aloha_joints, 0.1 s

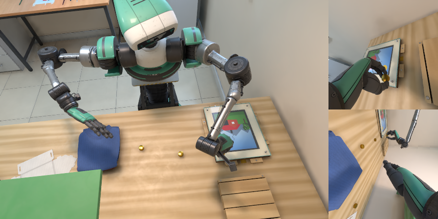R joints 109 103 -80 133 -75 41 110, 497 -293 190, 76 -12 -64, 17 99 1, 29, tips 55 104 74, 26 141 100, 5 153 102, -18 145 97, -40 123 85. L joints 123 30 -117 73 99 -114 161, 572 266 78, 0 1 -100, 58 -82 -1, 17, tips 16 -31 124, 24 -64 125, 6 -61 125, -10 -43 56, -22 -41 51. Torso joints 137. Base. Camera 897 37 922, -57 0 -82, 9 99 -6
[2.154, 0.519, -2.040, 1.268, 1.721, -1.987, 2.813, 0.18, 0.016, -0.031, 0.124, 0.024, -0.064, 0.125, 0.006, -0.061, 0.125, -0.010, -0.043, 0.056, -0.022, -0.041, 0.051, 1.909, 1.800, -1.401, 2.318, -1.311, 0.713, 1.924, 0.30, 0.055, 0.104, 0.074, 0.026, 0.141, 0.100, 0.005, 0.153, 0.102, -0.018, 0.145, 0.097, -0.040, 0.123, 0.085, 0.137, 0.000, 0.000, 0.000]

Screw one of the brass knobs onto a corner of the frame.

[2.160, 0.508, -2.089, 1.262, 1.747, -1.951, 2.811, 0.02, 0.016, -0.044, 0.120, 0.023, -0.057, 0.123, 0.006, -0.054, 0.122, -0.010, -0.043, 0.056, -0.021, -0.041, 0.051, 1.909, 1.800, -1.401, 2.319, -1.310, 0.713, 1.924, 0.30, 0.055, 0.104, 0.074, 0.027, 0.144, 0.096, 0.005, 0.153, 0.102, -0.017, 0.144, 0.098, -0.040, 0.123, 0.085, 0.137, 0.000, 0.000, 0.000]
